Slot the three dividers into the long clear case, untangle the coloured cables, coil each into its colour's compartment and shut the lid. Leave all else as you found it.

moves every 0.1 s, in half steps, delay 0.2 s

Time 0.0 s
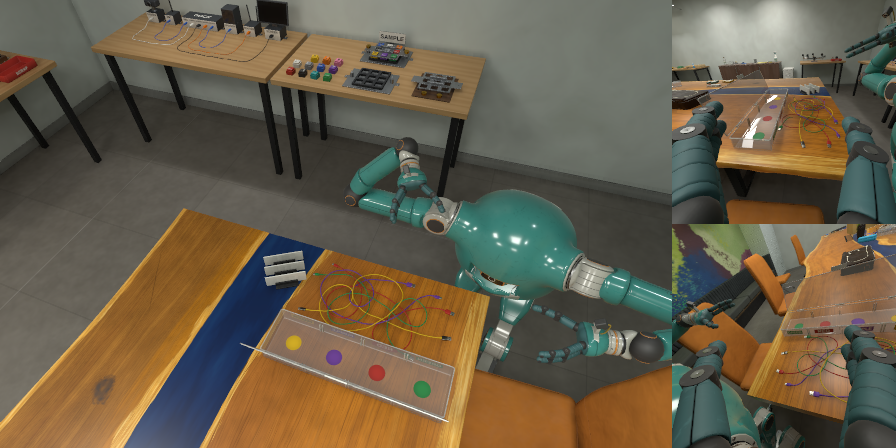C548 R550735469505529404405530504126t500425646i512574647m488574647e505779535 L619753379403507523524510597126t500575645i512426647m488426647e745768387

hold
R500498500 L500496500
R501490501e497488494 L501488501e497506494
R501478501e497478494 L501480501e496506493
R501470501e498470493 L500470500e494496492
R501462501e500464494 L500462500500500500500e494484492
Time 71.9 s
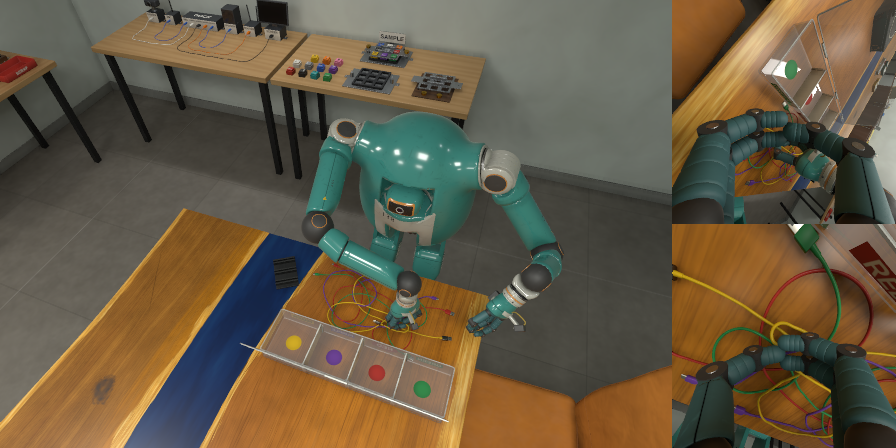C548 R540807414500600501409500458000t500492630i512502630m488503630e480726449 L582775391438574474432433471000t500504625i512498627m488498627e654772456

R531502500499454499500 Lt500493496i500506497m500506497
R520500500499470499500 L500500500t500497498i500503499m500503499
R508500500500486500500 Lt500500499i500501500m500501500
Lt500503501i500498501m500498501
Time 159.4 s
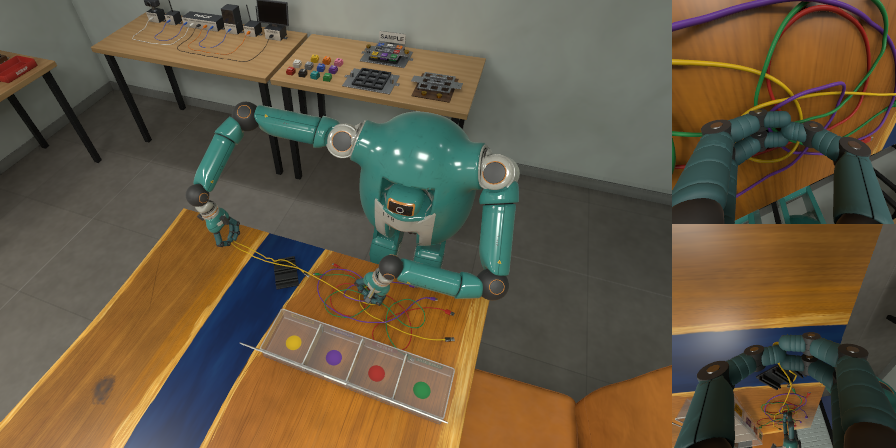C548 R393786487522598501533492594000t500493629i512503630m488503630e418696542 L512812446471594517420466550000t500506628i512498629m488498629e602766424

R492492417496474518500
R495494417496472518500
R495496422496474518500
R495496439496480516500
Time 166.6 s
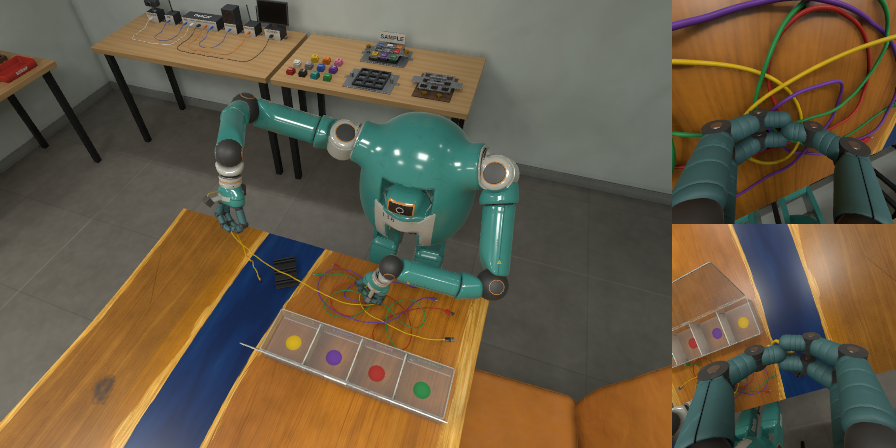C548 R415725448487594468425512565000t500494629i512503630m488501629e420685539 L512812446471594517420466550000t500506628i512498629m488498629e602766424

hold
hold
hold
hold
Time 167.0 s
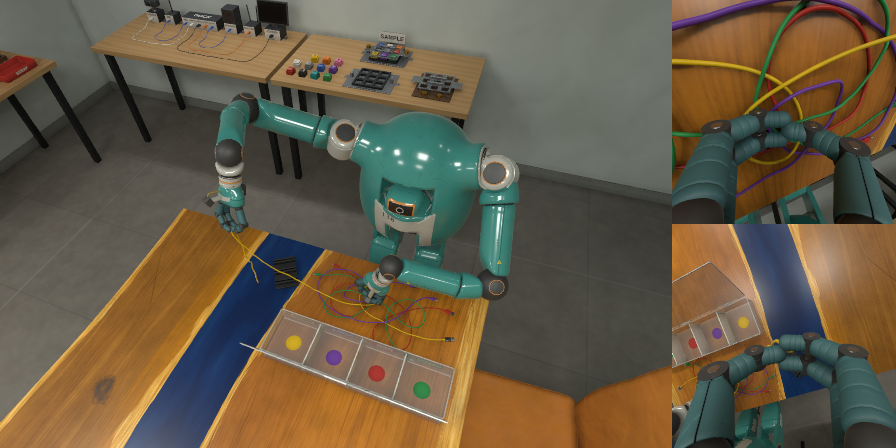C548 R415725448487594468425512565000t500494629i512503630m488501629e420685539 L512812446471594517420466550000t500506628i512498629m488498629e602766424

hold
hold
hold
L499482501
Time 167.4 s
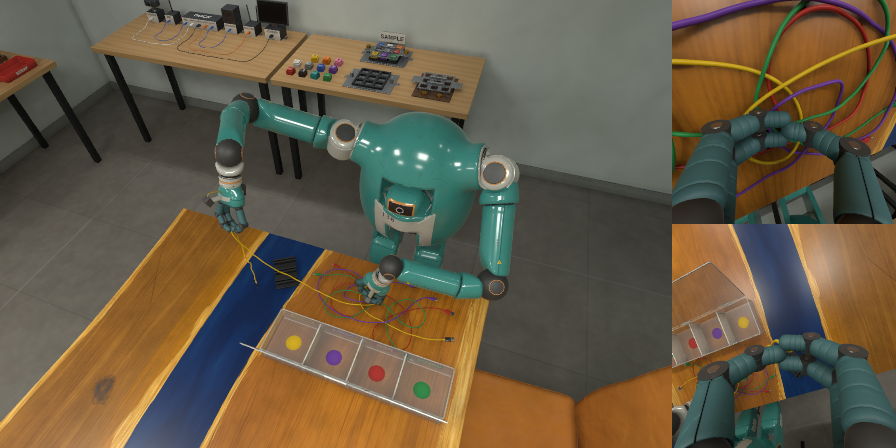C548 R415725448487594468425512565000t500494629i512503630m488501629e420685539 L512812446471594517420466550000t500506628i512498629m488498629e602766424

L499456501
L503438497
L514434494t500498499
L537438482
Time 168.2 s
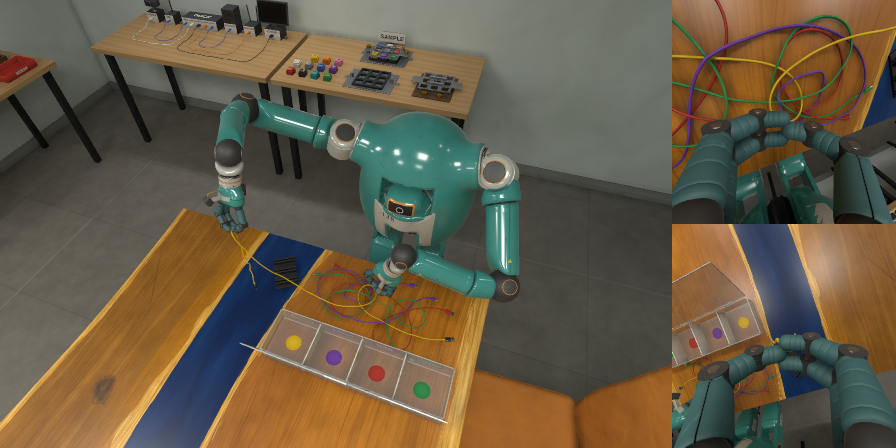C548 R415723447486593466423512563000t500494629i512503630m488501629e420684540 L523791440471594517420466550000t500506629i512497630m488497630e611758417

R530426487472480523500 L573464465i500501500e573470493
R532420487469476526500 L556472474
R531420485468476525500 L537482482
R532422484468476525500 L517492491
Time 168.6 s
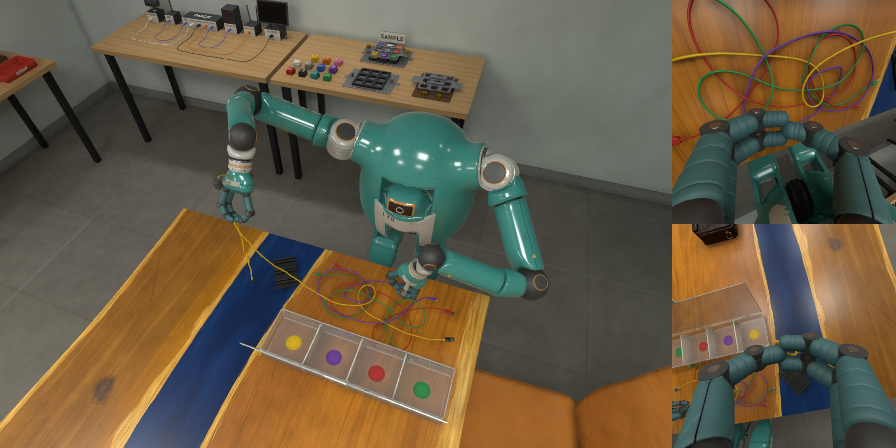C548 R421708444478581446413509549000t500494629i512503630m488501629e423681547 L538783433470594518420466550000t500506629i512497630m488497630e626751416

R534422485468476525500
R537422485468478522500
R537422485469482517500
R537424485472486512500
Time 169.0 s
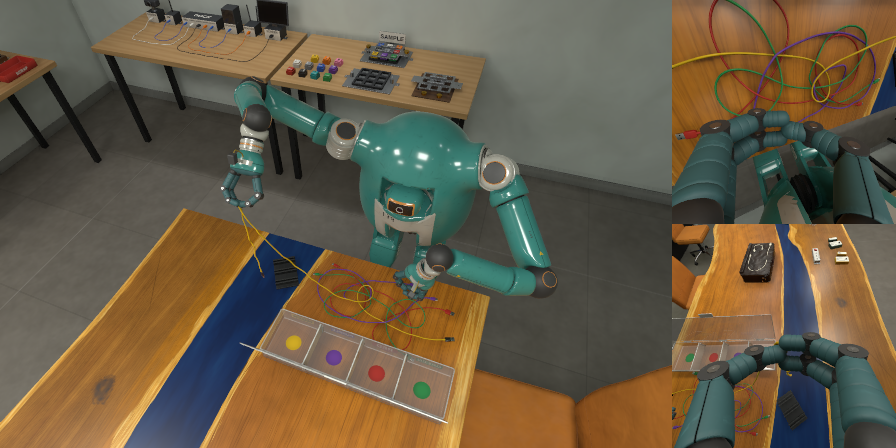C548 R429690440476561424405502531000t500494629i512503630m488501629e426678553 L541782431471594518420466550000t500506629i512497630m488497630e629750416

R538424487475488506500
R539424488475488503500
R541424487473488505500
R541426487473488505500
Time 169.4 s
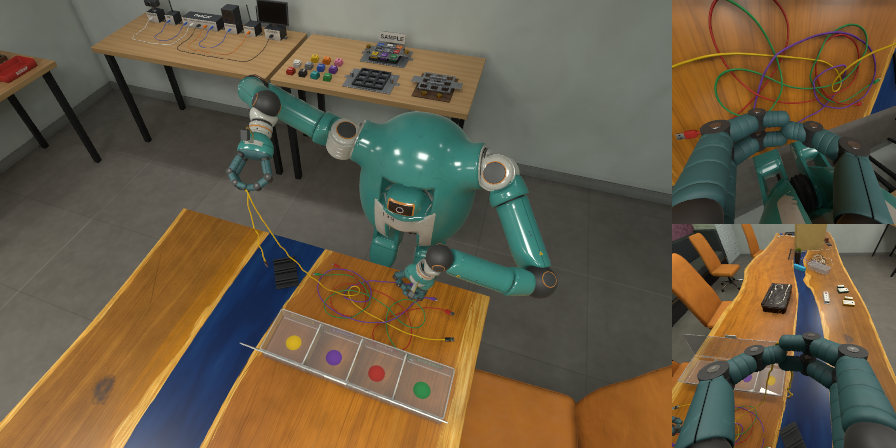C548 R437672437481542412402501522000t500494629i512503630m488501629e426678553 L540782431471594518420466550000t500506629i512497630m488497630e628750416

R541428487476490505500
R534438488479492505500
R525452491483492503500
R514474497
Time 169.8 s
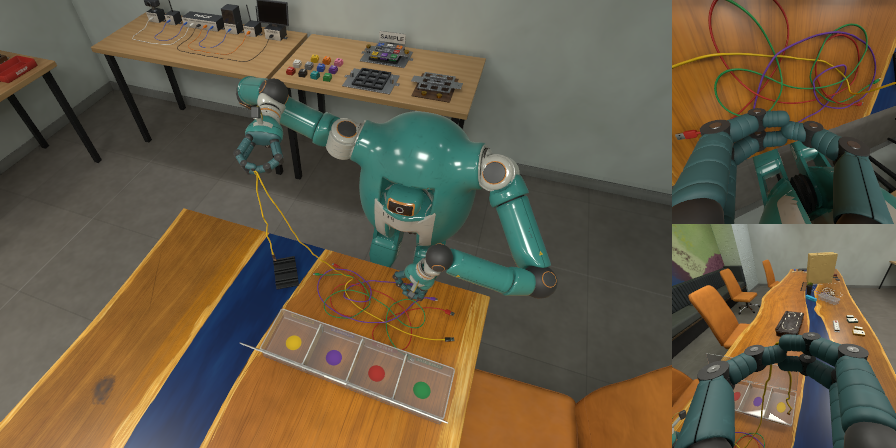C548 R446656434486525404401500514000t500494629i512503630m488501629e424678547 L540782431471594518420466550000t500506629i512497630m488497630e628750416

R504492499497498500500
hold
hold
hold
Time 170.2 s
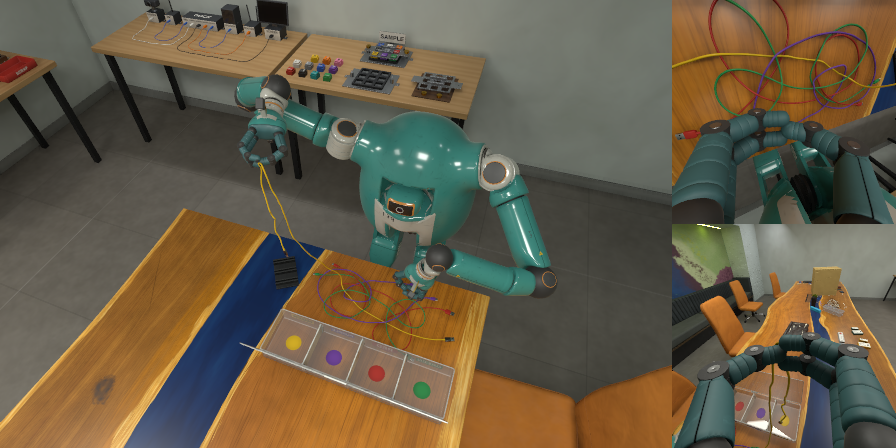C548 R448653433489521403401500512000t500494629i512503630m488501629e423679546 L540782432471594518420466550000t500506629i512497630m488497630e628750416

hold
hold
hold
hold
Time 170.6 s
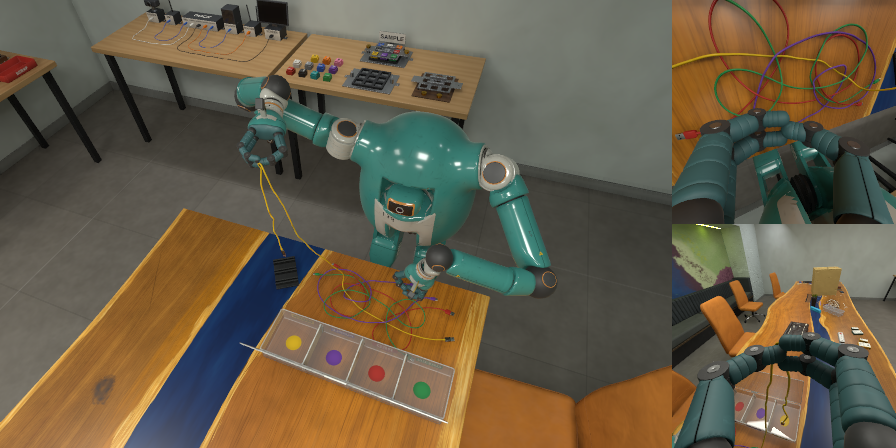C548 R448653433489521403401500512000t500494629i512503630m488501629e424679546 L540782432471594518420466550000t500506629i512497630m488497630e628750416

hold
hold
hold
hold
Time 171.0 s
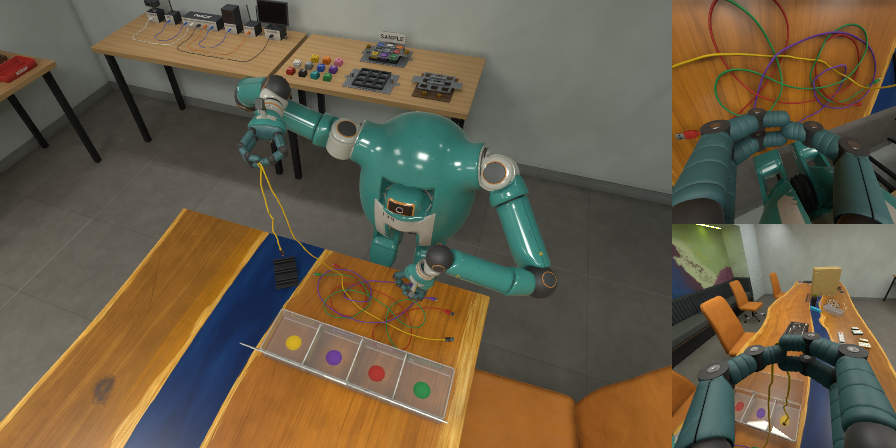C548 R448653433489521403401500512000t500494629i512503630m488501629e424679546 L540782432471594518420466550000t500506629i512497630m488497630e628750416

hold
hold
hold
hold
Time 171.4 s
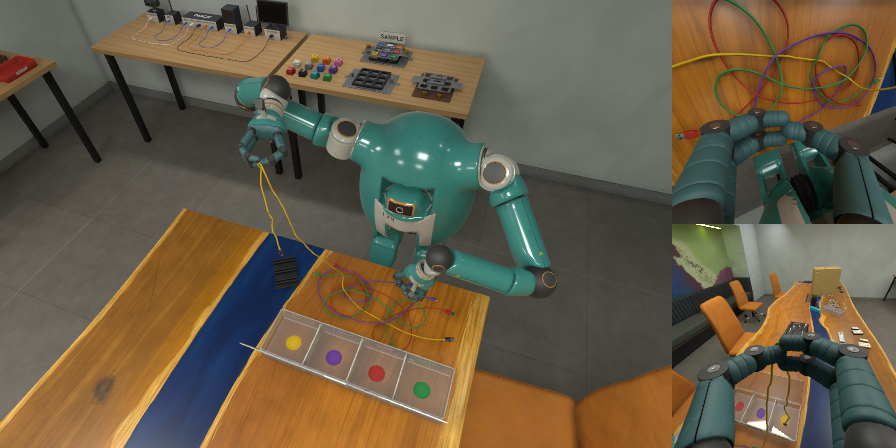C548 R448653433489521403401500512000t500494629i512503630m488501629e424679546 L540782432471594518420466550000t500506629i512497630m488497630e628750416

hold
hold
hold
hold
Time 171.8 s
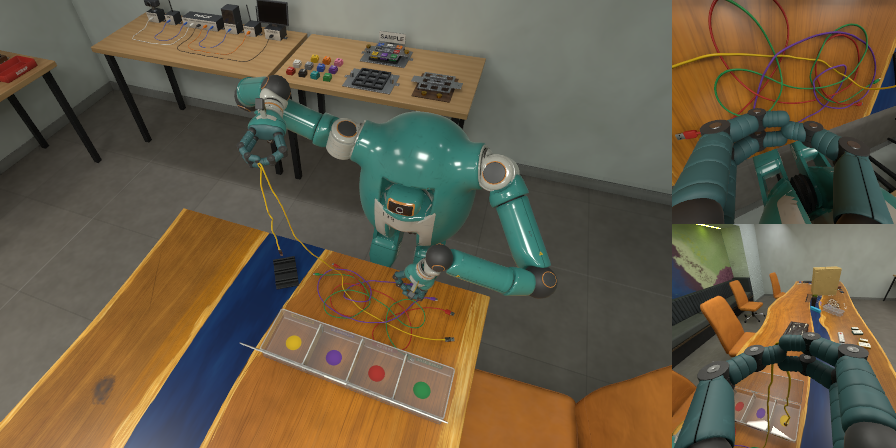C548 R448653433489521403401500512000t500494629i512503630m488501629e424679546 L540782431471594518420466550000t500506629i512497630m488497630e628750416

hold
hold
hold
hold
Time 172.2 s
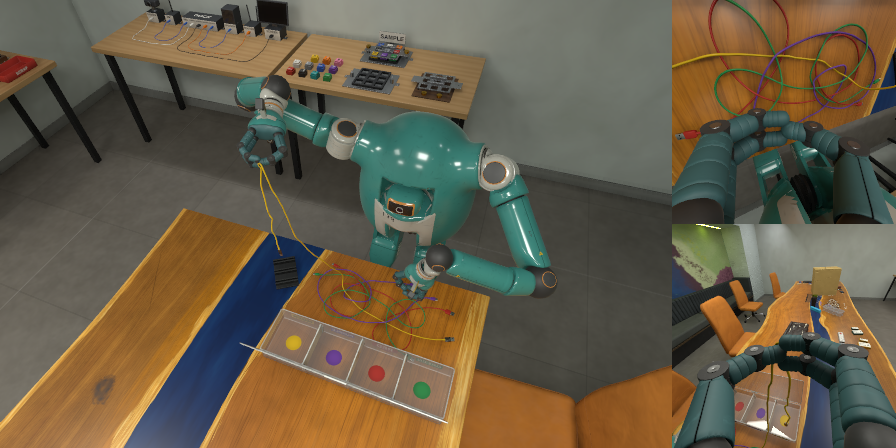C548 R448653433489521403401500512000t500494629i512503630m488501629e424679546 L540782431471594518420466550000t500506629i512497630m488497630e628750416

hold
hold
hold
hold
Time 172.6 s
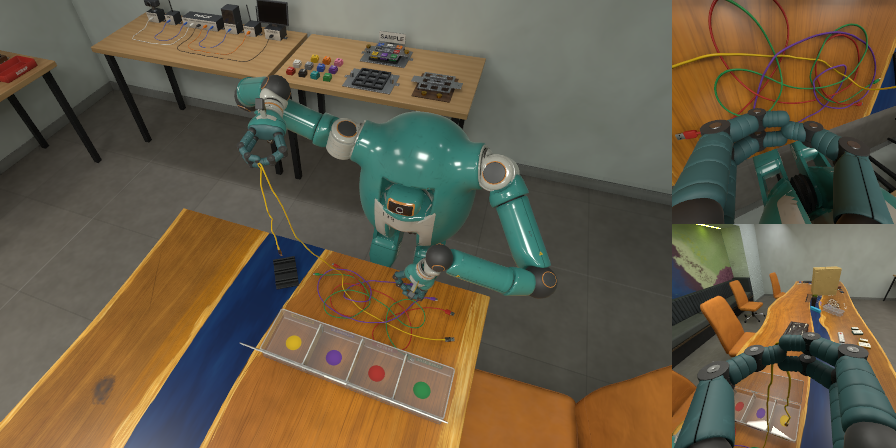C548 R448653433489521403401500512000t500494629i512503630m488501629e424679546 L540782432471594518420466550000t500506629i512497630m488497630e628750416

hold
hold
hold
hold
hold
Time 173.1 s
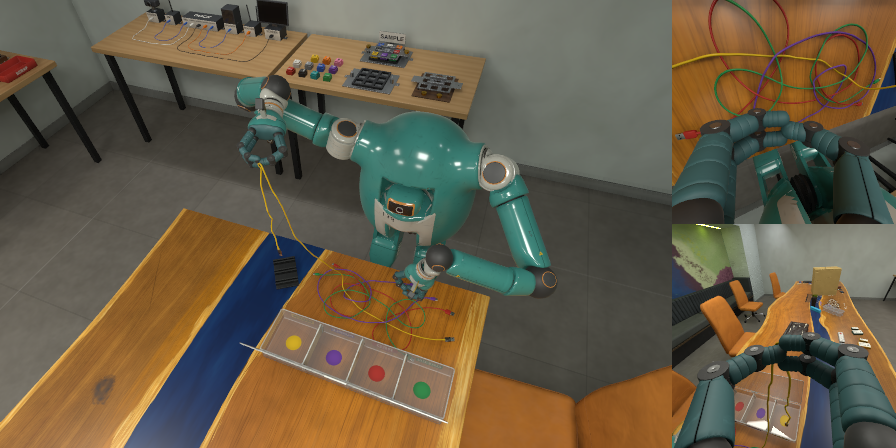C548 R448653433489521403401500512000t500494629i512503630m488501629e424679546 L540782432471594518420466550000t500506629i512497630m488497630e628750416

hold
hold
hold
hold
hold
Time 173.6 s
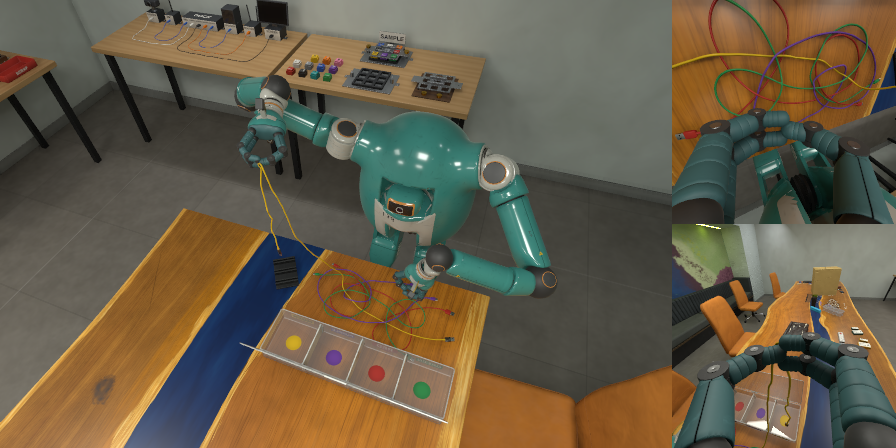C548 R448653433489521403401500512000t500494629i512503630m488501629e424679546 L540782432471594518420466550000t500506629i512497630m488497630e628750416

hold
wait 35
R480514500503504500500 L480502489
R458530498504506499500 L462506479
R433544494506508497500 L457508492
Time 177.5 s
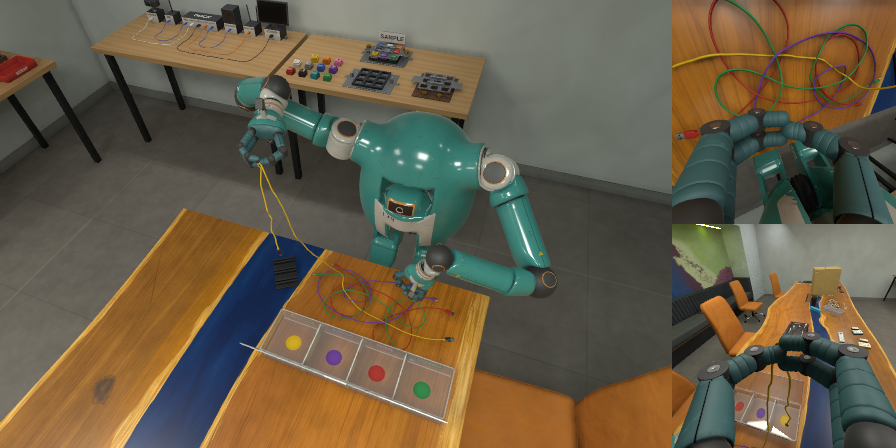C548 R447653433488521403401500512000t500494629i512503630m488501629e424678547 L540782431471594518420466549000t500506629i512497630m488497630e627751415

R416554494507510498500 L462510510
R409560493510512498500 L465510525
R409560493510512498500 L467512534
R408562491508512497500 L468516539
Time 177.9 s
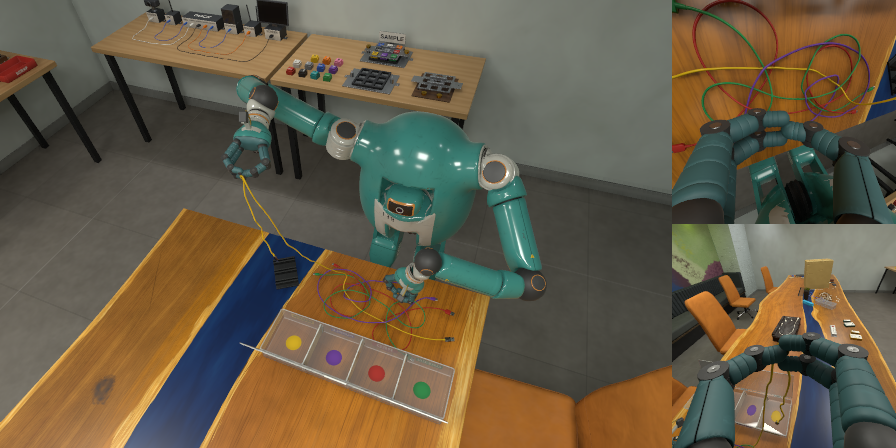C548 R432664432482526405402500519000t500494629i512503630m488501629e427677555 L531784431471594518420466550000t500506629i512497630m488497630e618752415

R408562491508514497500 L468516539
R411562491510514498500 L468516536
R412564490510512498500 L469520532
R415568484510512498500 L471522524
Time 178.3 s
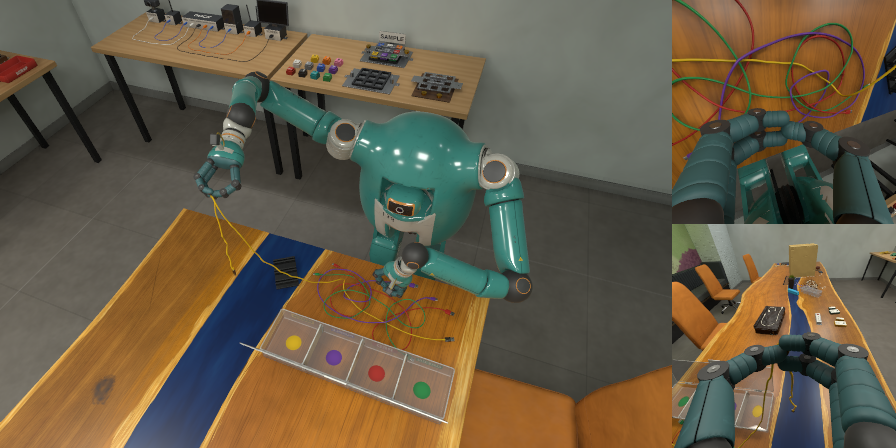C548 R411677431474533409404501528000t500494629i512503630m488500629e427677555 L524788439471594518420466550000t500506629i512497630m488497630e610756416

R418570479508512497500 L472522517
R422576474508512497500 L475522512
R427578471508512497500 L478522509
R434582467506510497500 L480524509
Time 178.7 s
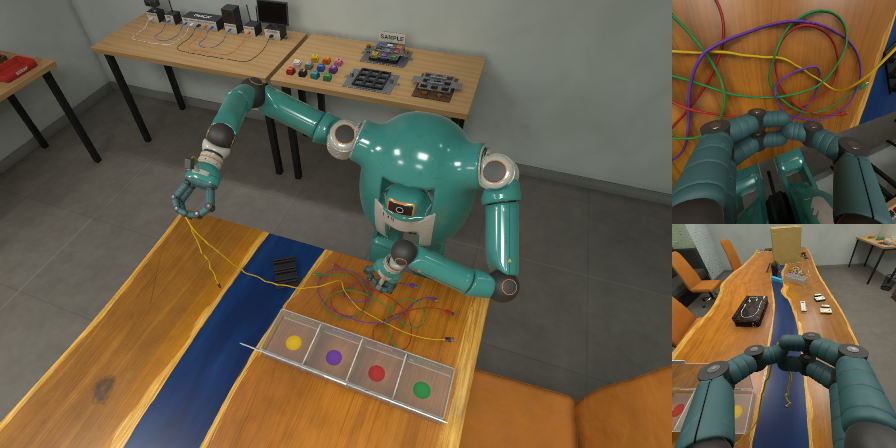C548 R392693427467540415407500537000t500494629i512503630m488500629e423682549 L518792444471594518420466550000t500506629i512497630m488497630e604759419

R440584464506510497500 L480526509
R443586461506510497500 L483524509
R446588461506510497500e482540441 L487522507
R449592467506510497500 L490518504
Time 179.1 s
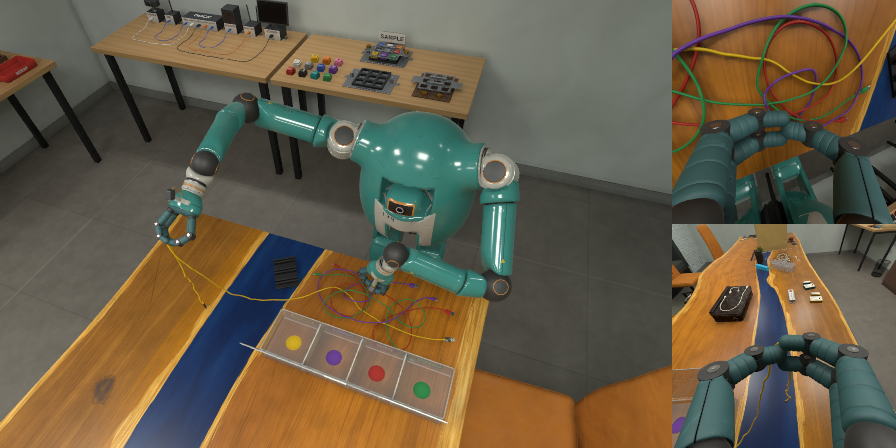C548 R378711420462546420410500543000t500494629i512503630m488500629e418691537 L513798446471594518420466550000t500506629i512497630m488497630e601762421

R452590475504508499500 L493510502
R456590485506508497500 L497504500
R462582496506506497500
R468578505506504497500
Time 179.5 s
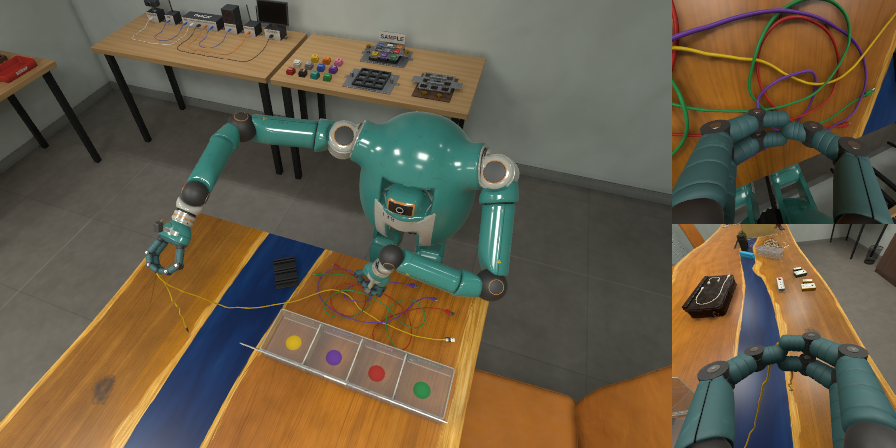C548 R366732414458550424413500549000t500494629i512503630m488501629e416700527 L511801447471594518420466550000t500506629i512497630m488497630e600763422

R470578513506506497500
R472578517506506497500
R473580522506504497500
R472578523506504497500
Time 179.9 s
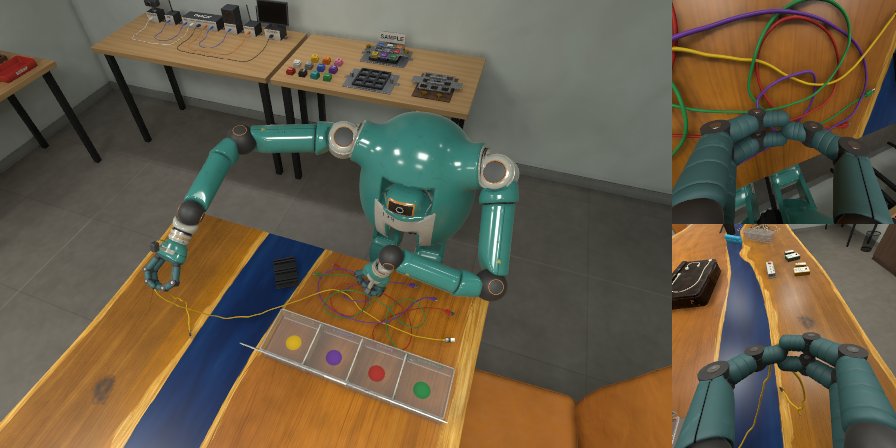C548 R359750415456554428415500552000t500494629i512503630m488500629e415706524 L511801447471594518420466550000t500506629i512497630m488497630e600763422

R473578522504504496500
R475578523504504496500
R475578523507504496500
R475576523507504496500e503532480
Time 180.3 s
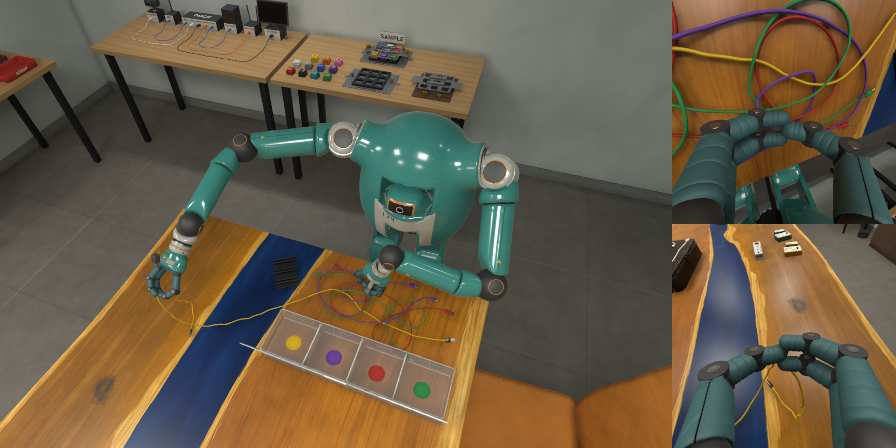C548 R353767420456558432416500555000t500494629i512503630m488500629e415714522 L511801447471594518420466550000t500506629i512497630m488497630e600763422

R473578524506504497500e505538480
R472578523506504497500
R472578523506504497500
R473580522506504497500
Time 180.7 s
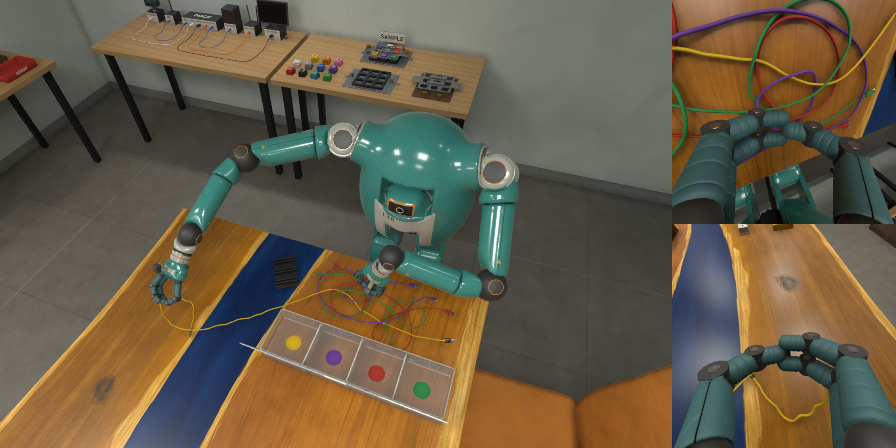C548 R348784426455562436418500557000t500494629i512503630m488500629e417722518 L511801447471594518420466550000t500506629i512497630m488497630e600763422

R475572520506504497500
R480556517 L500500500
R489538511503502500500
R494518506
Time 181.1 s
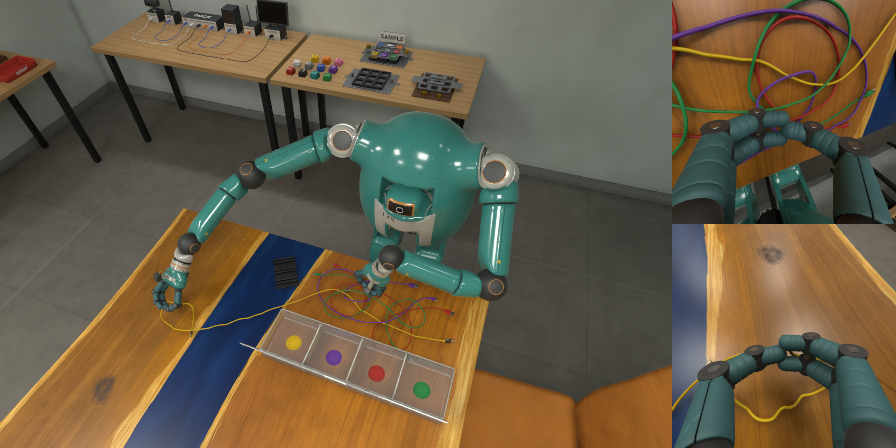C548 R342800431456566440419500559000t500494629i512503630m488500629e421736511 L511801447471594518420466550000t500506629i512497630m488497630e600763422

R497504500
hold
hold
hold
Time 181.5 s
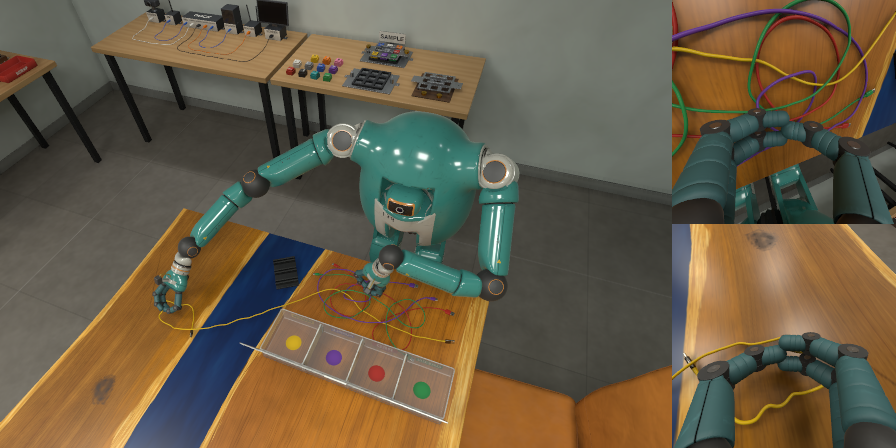C548 R341804432455567440420499560000t500494629i512503630m488500629e422738509 L511801447471594518420466550000t500506629i512497630m488497630e600763422

hold
R500498500
hold
hold
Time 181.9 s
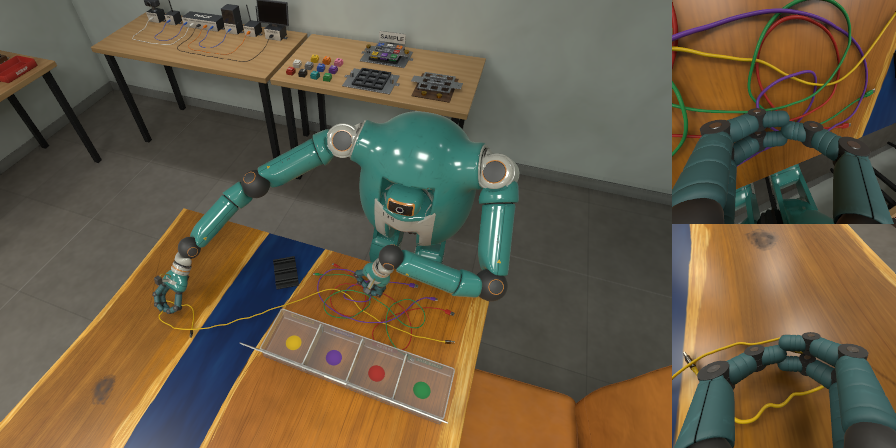C548 R341804432455567441420499560000t500494629i512503630m488500629e422738509 L511801447471594518420466550000t500506629i512497630m488497630e600763422

hold
hold
hold
hold
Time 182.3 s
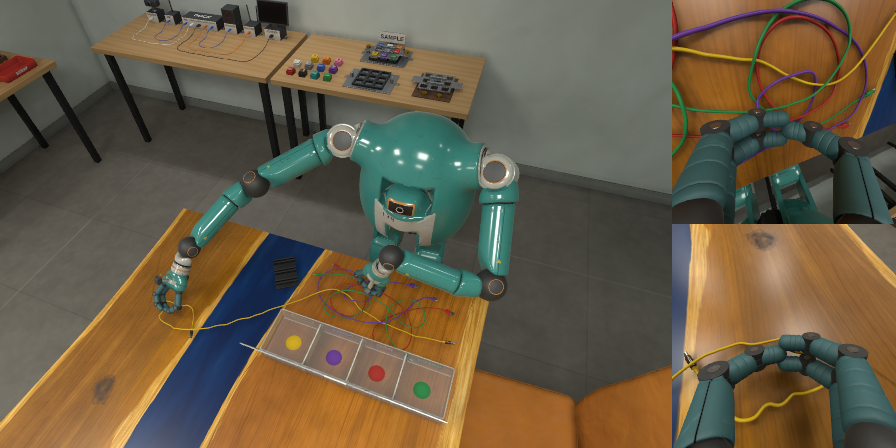C548 R341804432455567441420499560000t500494629i512503630m488500629e422737509 L511801447471594518420466550000t500506629i512497630m488497630e600763422

hold
hold
hold
hold
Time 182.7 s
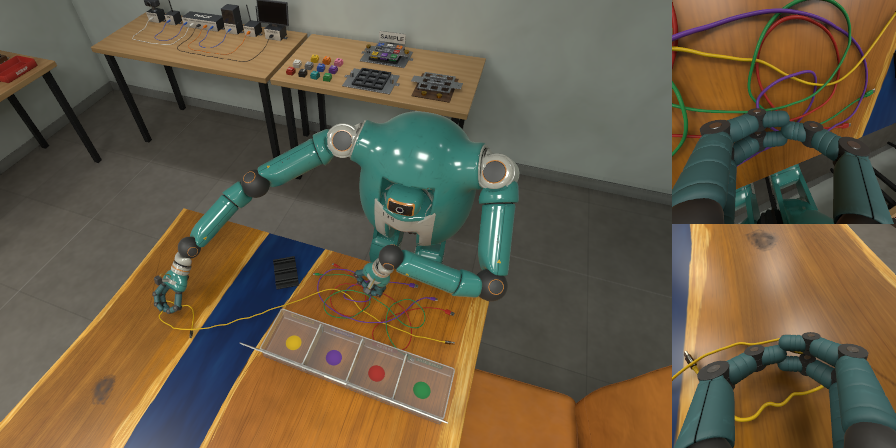C548 R341804432455567441420499560000t500494629i512503630m488500629e422737509 L511801447471594518420466550000t500506629i512497630m488497630e600763422

hold
hold
hold
hold
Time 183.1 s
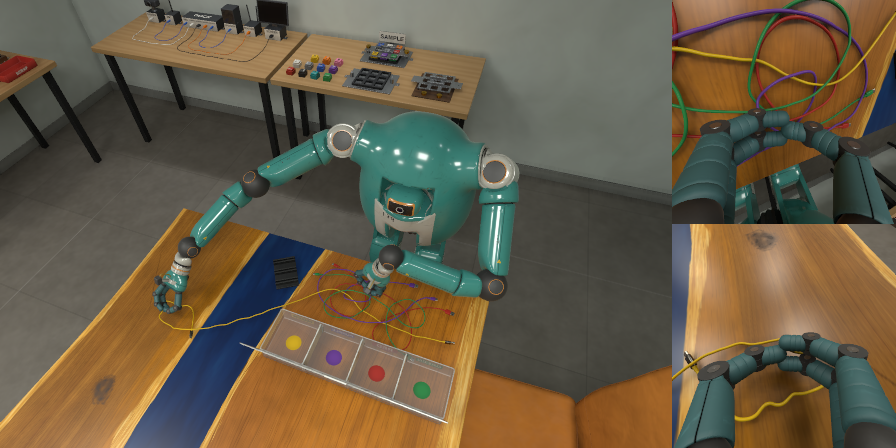C548 R341804432455567441420499560000t500494629i512503630m488500629e422737509 L511801447471594518420466550000t500506629i512497630m488497630e600763422

hold
hold
hold
hold
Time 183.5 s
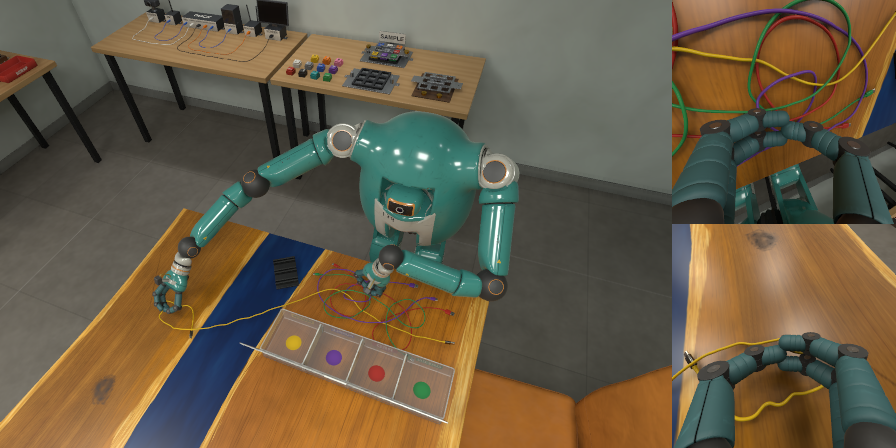C548 R341804432455567441420499560000t500494629i512503630m488500629e422737509 L511801447471594518420466550000t500506629i512497630m488497630e600763422

hold
hold
hold
hold
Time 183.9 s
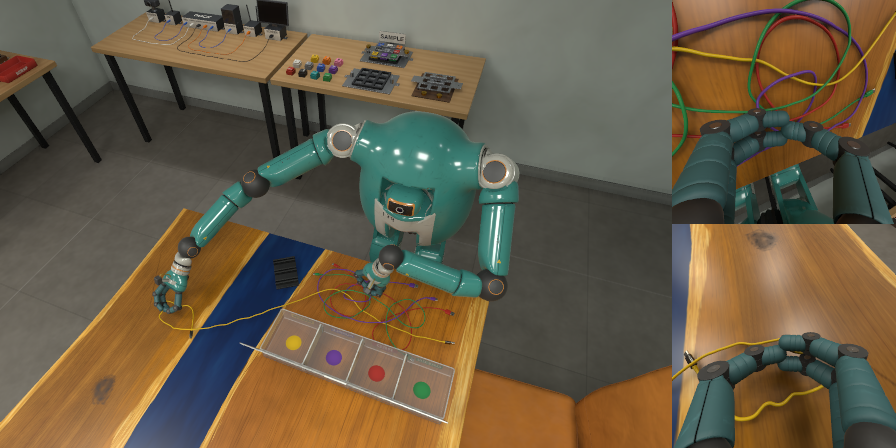C548 R341804432455567441420499560000t500494629i512503630m488500629e422737509 L511801447471594518420466550000t500506629i512497630m488497630e600763422

hold
hold
hold
hold
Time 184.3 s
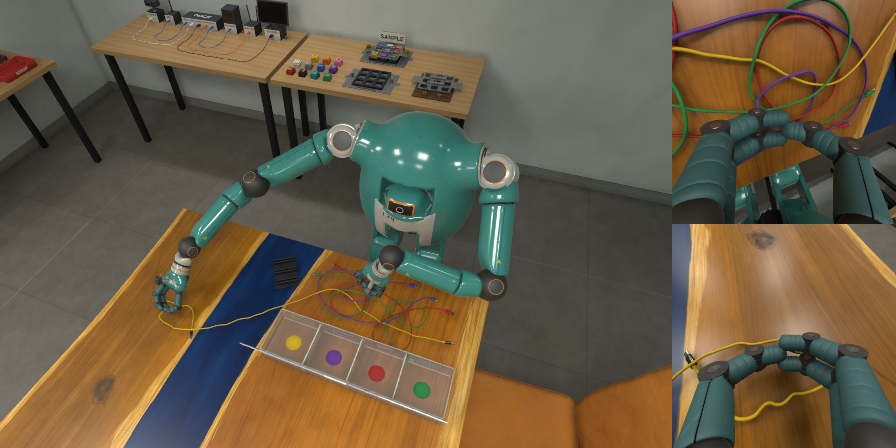C548 R341804432455567441420499560000t500494629i512503630m488500629e422737509 L511801447471594518420466550000t500506629i512497630m488497630e600763422

hold
hold
hold
hold
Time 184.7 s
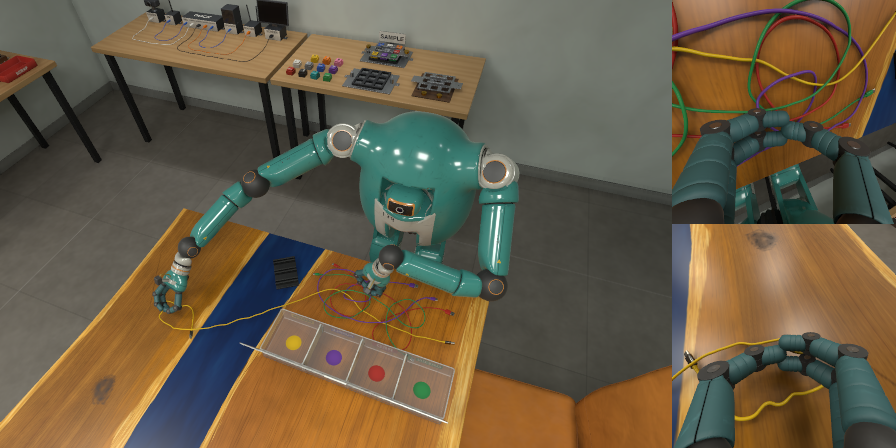C548 R341804432455567441420499560000t500494629i512503630m488500629e422737509 L511801447471594518420466550000t500506629i512497630m488497630e600763422

hold
hold
hold
hold
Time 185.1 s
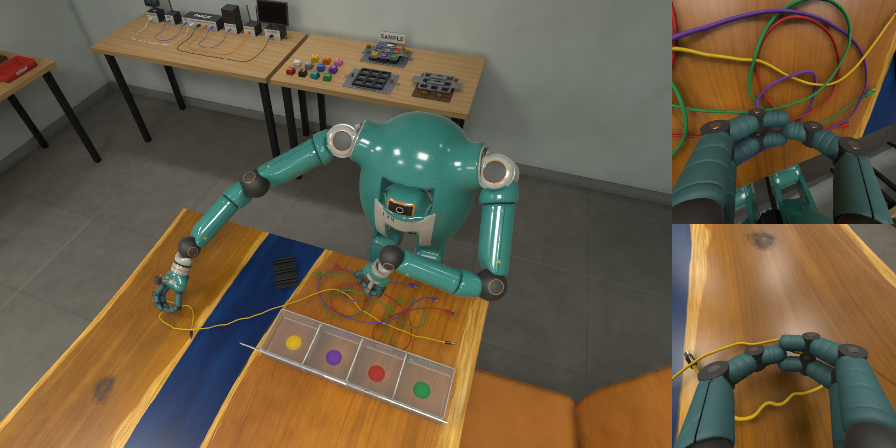C548 R341804432455567441420499560000t500494629i512503630m488500629e422737509 L511801447471594518420466550000t500506629i512497630m488497630e600763422

hold
hold
hold
hold
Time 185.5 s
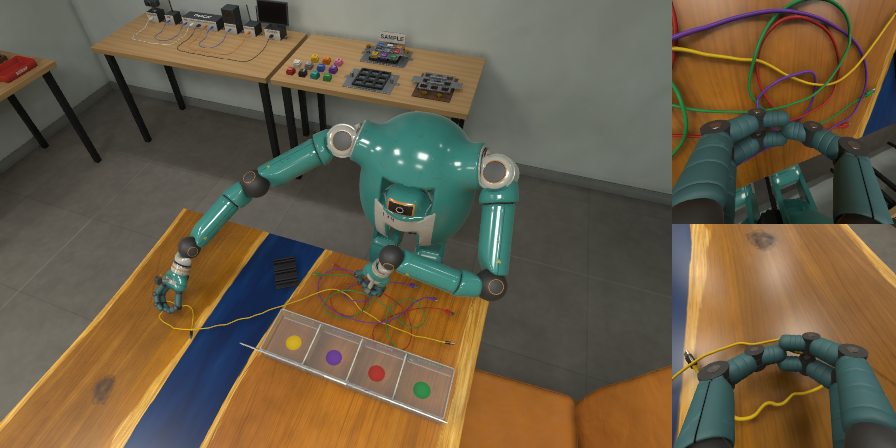C548 R341804432455567441420499560000t500494629i512503630m488500629e422737509 L511801447471594518420466550000t500506629i512497630m488497630e600763422

hold
hold
hold
hold
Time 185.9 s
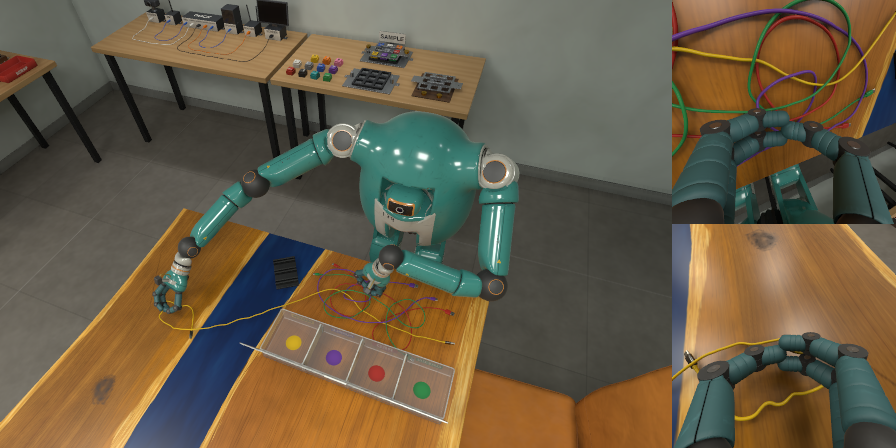C548 R341804432455567441420499560000t500494629i512503630m488500629e422737509 L511801447471594518420466550000t500506629i512497630m488497630e600763422

hold
hold
hold
hold
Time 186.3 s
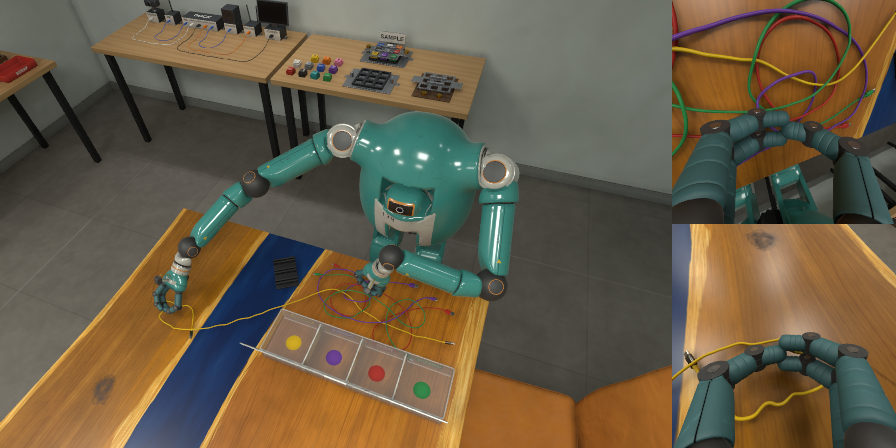C548 R341804432455567441420499560000t500494629i512503630m488500629e422737509 L511801447471594518420466550000t500506629i512497630m488497630e600763422

hold
hold
hold
R501506501i500497498
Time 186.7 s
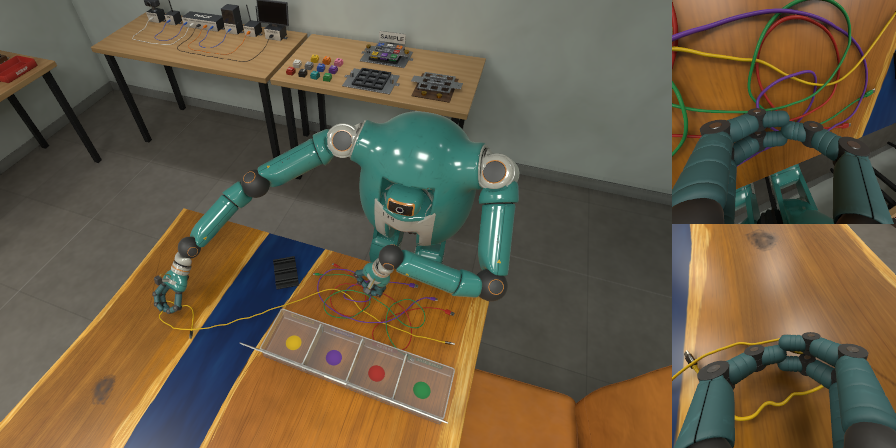C548 R341804432455567441420499560000t500494629i512503630m488500629e422737509 L511801447471594518420466550000t500506629i512497630m488497630e600763422

R501512501t500498499i500503500m500505501
R500512500t500490501i500512500m500514502
R499508499t500485501i500516501m500518502
R499504499i500514501m500515501
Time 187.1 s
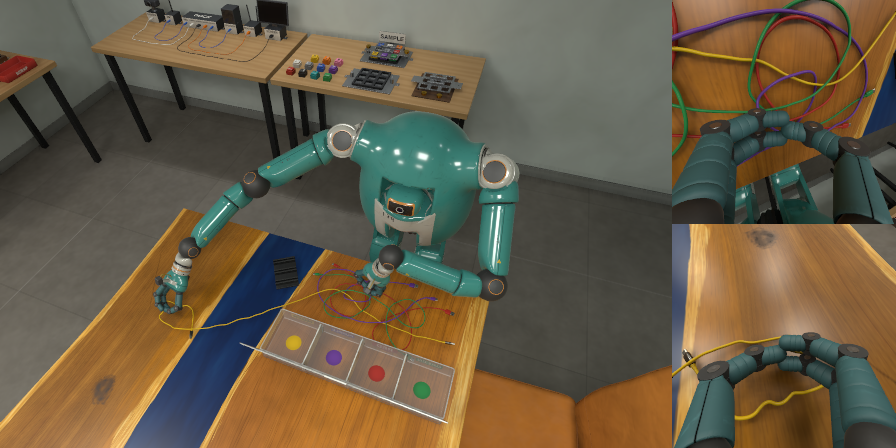C548 R341805432455567441420499560000t500493629i512504630m488503629e423739508 L511801447471594518420466550000t500506629i512497630m488497630e600763422

hold
hold
R501498501
R503490503
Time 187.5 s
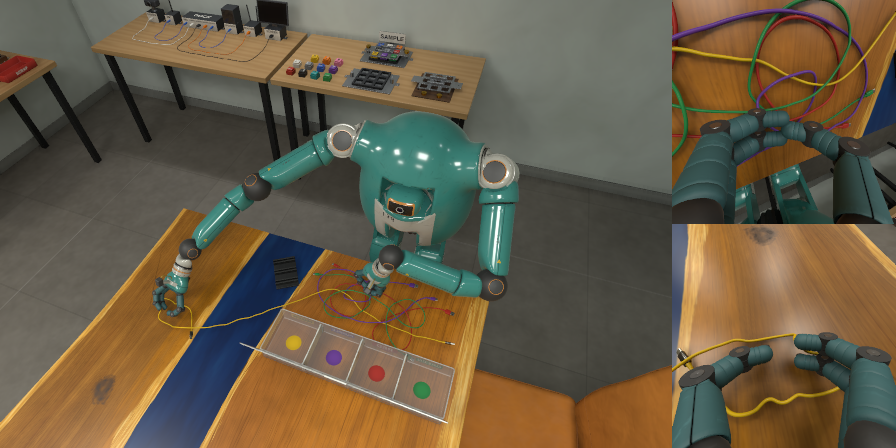C548 R341806432455567441420499560023t500479630i512519631m488519631e423739507 L511801447471594518420466550000t500506629i512497630m488497630e600763422

R504480507
R507466510
R510454513
R514440517
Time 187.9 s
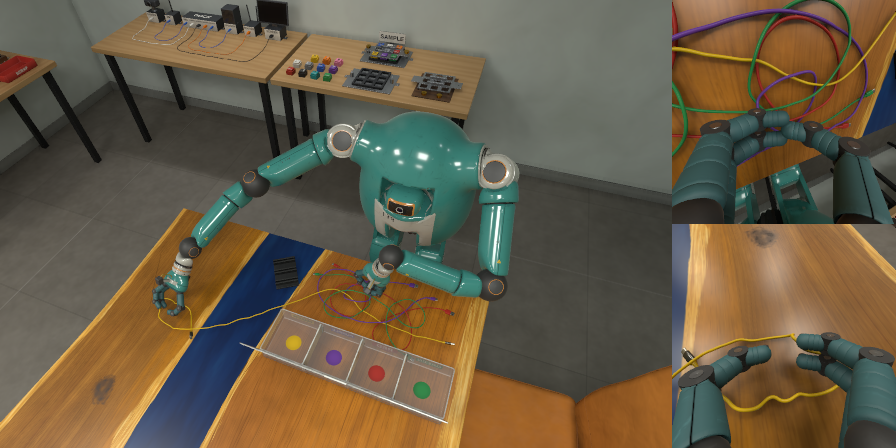C548 R342803433455567441420499560025t500479630i512520631m488520631e420734513 L511801447471594518420466550000t500506629i512497630m488497630e600763422

R517430520
R522424524
R529424522501500496500
R551436516504506490500e496436547
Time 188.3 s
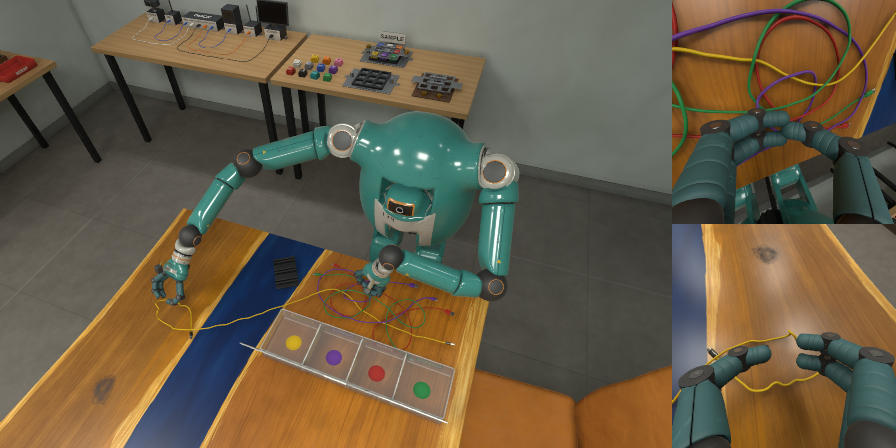C548 R345790437455566441420499560025t500479630i512520631m488520631e416718524 L511801447471594518420466550000t500506629i512497630m488497630e600763422

R575454509507514484500e501448540
R595478500508520480500
R609496491510524476500
R616506487511524474500
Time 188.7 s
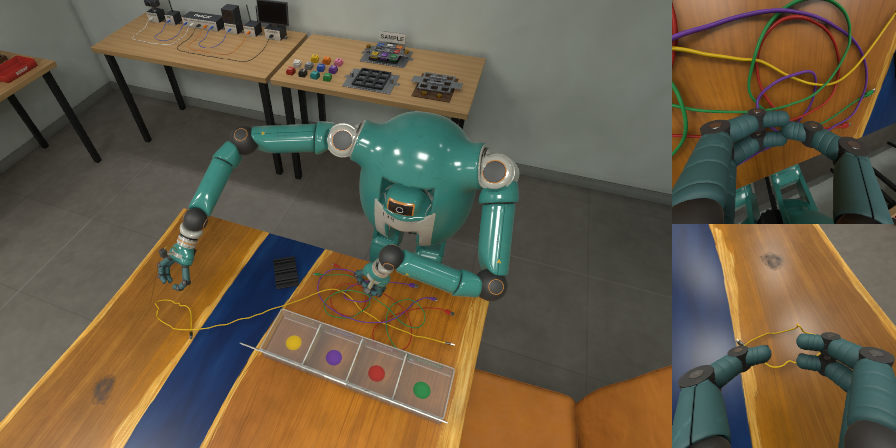C548 R358777440456572446425503566025t500479630i512520631m488520631e415706533 L511801447471594518420466550000t500506629i512497630m488497630e600763422

R616506487511524474500
R616508490512524473500
R616506490512524473500
R616508490512524473500
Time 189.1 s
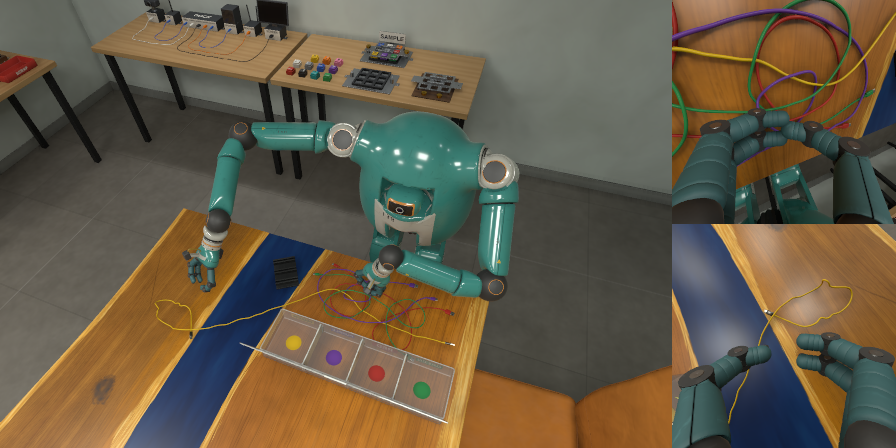C548 R383779438462583460439510579025t500479630i512520631m488520631e415706530 L511801447471594518420466550000t500506629i512497630m488497630e600763422

R614508488511524474500
R613512490512524473500e502516452
R607518490514524472500
R582534490521520470500
